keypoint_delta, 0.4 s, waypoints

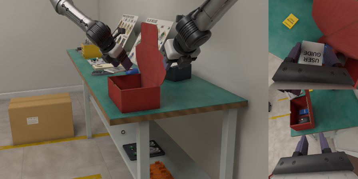R 117 201 965, -22 64 74, 96 0 29, 36. L -57 265 1271, 48 78 40, 64 0 -77, 69. Base. Camera 395, -1 28 96, 100 3 0

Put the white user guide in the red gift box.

R500500500500500500500500500 L538506463498496439565497455 B500500500
